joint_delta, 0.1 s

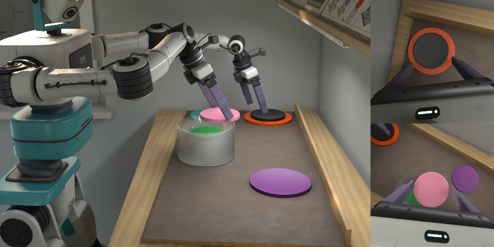R joints 94 11 -80 88 -109 85 -125, 550 49 182, 44 18 -88, 37 -93 0, 119. L joints 95 41 -106 47 -88 66 -151, 675 464 72, 32 13 -94, 38 -92 0, 128. Torso joints 384. Base. Camera 597 -1339 603, -11 94 -32, 99 11 -2

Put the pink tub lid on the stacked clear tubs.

R482471506537480515536494 L497500500499500497500500 T503 B500500500
